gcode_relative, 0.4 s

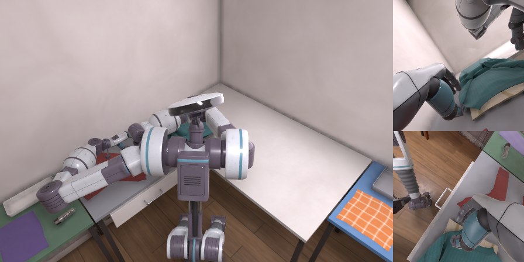R 271 307 78, 43 -38 -82, -60 56 -57, 40, tips 22 27 153, 30 88 155, 6 88 154. L 432 473 70, 43 -38 -82, -61 55 -58, 40, tips 21 -28 153, 30 -88 155, 6 -88 155. Base. Camera -788 -133 1292, 74 10 -66, 9 -99 -5

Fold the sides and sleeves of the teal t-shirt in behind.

T1 G91 G1 X3.2 Y-8.9 Z39.6 A2.0 B2.4 C-4.7 S40.6
T2 G91 G1 X-2.7 Y2.3 Z35.2 A2.6 B2.5 C-0.1 S40.2
